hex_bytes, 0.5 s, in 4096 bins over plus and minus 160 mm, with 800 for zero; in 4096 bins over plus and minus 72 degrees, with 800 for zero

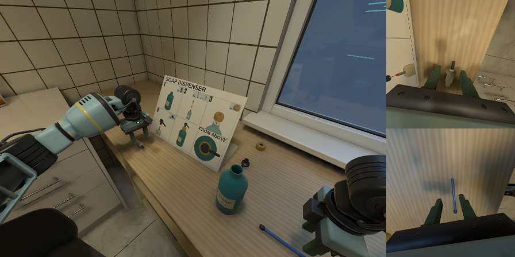R 266 397 113, -1 100 0, -52 0 -85, 40. L -231 422 480, 1 100 0, -73 1 -68, 45. Base. Camera 474, 0 60 80, 100 0 0

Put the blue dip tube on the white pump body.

8317DB9D57FD7FD89CA2C7FB8038597F77F87F8983800800800
